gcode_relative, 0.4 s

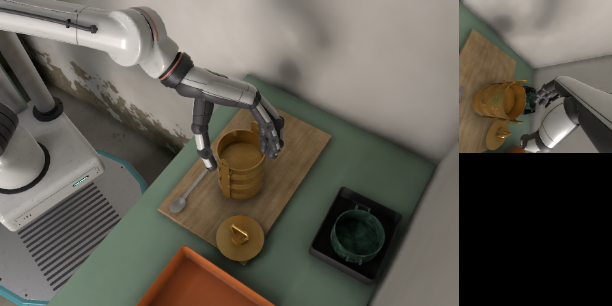R 563 356 203, 54 -24 -81, 37 93 -2, 90, tips 22 11 177, 30 121 178, 6 124 178, -17 121 173, -39 123 155. Base. Camera 902 65 908, -42 33 -84, 65 76 -3

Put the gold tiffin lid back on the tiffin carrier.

G91 G1 X19.0 Y-18.4 Z-9.9 A0.5 B1.7 C11.5 S78.8
M100 (thumb) 0.0 3.7 -0.1
M100 (index) 0.0 -6.3 0.0
M100 (middle) 0.0 -6.0 0.0
M100 (ring) 0.0 -5.6 0.0
M100 (little) 0.3 -7.5 0.2
